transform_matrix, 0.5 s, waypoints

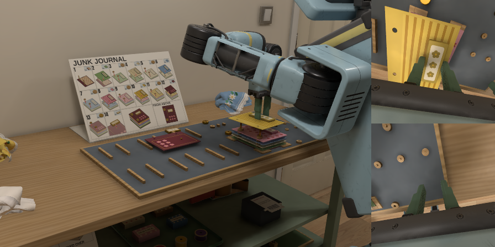R 377 -180 60, 0 0 -100, -1 -100 0, 31. L 417 42 108, 0 0 -100, 8 -100 0, 33. Base. Camera -486 1040 514, 76 -57 -32, -59 -81 3
right matrix: 1.000 -0.010 -0.001 0.377 -0.010 -1.000 0.000 -0.180 -0.001 0.000 -1.000 0.060; gripper: 0.031
left matrix: 0.997 0.081 0.000 0.417 0.081 -0.997 -0.002 0.042 0.000 0.002 -1.000 0.108; gripper: 0.033
base: 0.000 0.000 0.000

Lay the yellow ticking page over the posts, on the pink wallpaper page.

right matrix: 1.000 -0.010 -0.001 0.377 -0.010 -1.000 0.001 -0.180 -0.001 -0.001 -1.000 0.060
left matrix: 1.000 0.008 0.000 0.414 0.008 -1.000 -0.001 0.022 0.000 0.001 -1.000 0.104; gripper: 0.029
